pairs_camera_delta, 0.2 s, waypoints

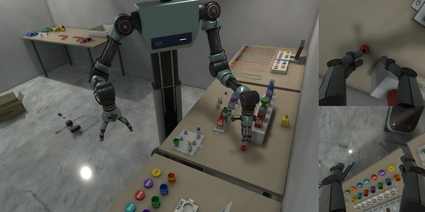R -212 134 1064, 9 83 55, 90 -31 31, 126, tips 0 -75 146, 12 74 147, -12 74 147. L 461 164 1172, 9 86 51, 13 -51 85, 39, tips 0 29 146, 12 -28 147, -12 -28 146. Base. Camera 897, -9 -83 -55

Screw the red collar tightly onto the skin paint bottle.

R: position x=+0 y=+0 z=+0 rotation rx=+0.1 ry=+0.8 rz=+0.5 index index_x=+0 index_y=+0 index_z=+0 middle middle_x=+0 middle_y=+0 middle_z=+0 | L: position x=-2 y=+23 z=-5 rotation rx=+0.3 ry=-4.2 rz=-2.8 grip=+1 thumb thumb_x=+0 thumb_y=+0 thumb_z=+0 index index_x=+0 index_y=+0 index_z=+0 middle middle_x=+0 middle_y=+0 middle_z=+0 | base forward=+0 left=+0 turn_left=+0.0
